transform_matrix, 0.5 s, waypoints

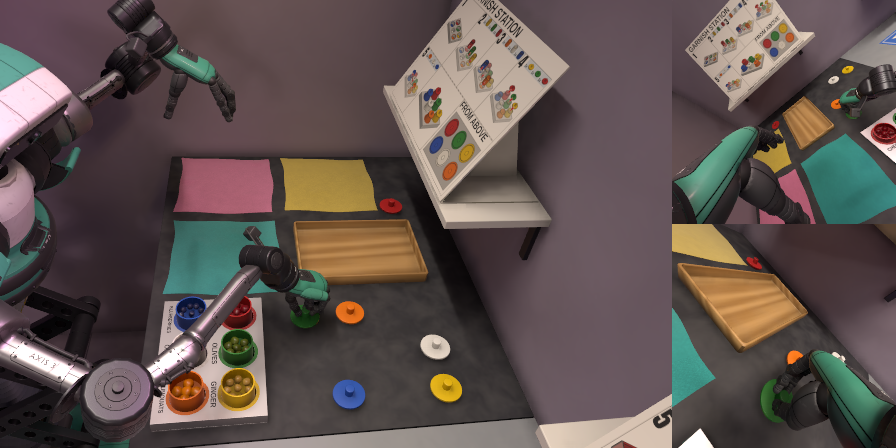R 631 -30 813, 0 0 -100, 94 34 0, 8, tips 15 33 124, 24 53 125, 6 60 125, -10 40 59, -21 39 53. L 417 202 1138, 0 1 -100, -100 -1 0, 96, tips 15 12 123, 21 -106 124, 4 -106 125, -13 -107 122, -28 -104 102. Base. Camera 522 -800 1694, 15 76 -64, 99 -12 10
right matrix: -0.342 0.940 0.002 0.631 0.940 0.342 0.004 -0.030 0.003 0.003 -1.000 0.813; gripper: 0.008; thumb: 0.015 0.033 0.124; index: 0.024 0.053 0.125; middle: 0.006 0.060 0.125; ring: -0.010 0.040 0.059; little: -0.021 0.039 0.053
left matrix: 0.009 -1.000 -0.001 0.417 -1.000 -0.009 0.006 0.202 -0.006 0.001 -1.000 1.138; gripper: 0.096; thumb: 0.015 0.012 0.123; index: 0.021 -0.106 0.124; middle: 0.004 -0.106 0.125; ring: -0.013 -0.107 0.122; little: -0.028 -0.104 0.102
base: 0.000 0.000 0.000

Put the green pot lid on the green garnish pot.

right matrix: -0.354 0.935 -0.001 0.615 0.935 0.354 -0.001 -0.041 0.000 -0.002 -1.000 0.867; gripper: 0.000; thumb: 0.015 0.041 0.122; index: 0.022 0.051 0.124; middle: 0.006 0.054 0.123; ring: -0.010 0.041 0.058; little: -0.021 0.040 0.052
left matrix: 0.000 -1.000 -0.001 0.417 -1.000 0.000 0.000 0.202 0.000 0.001 -1.000 1.138
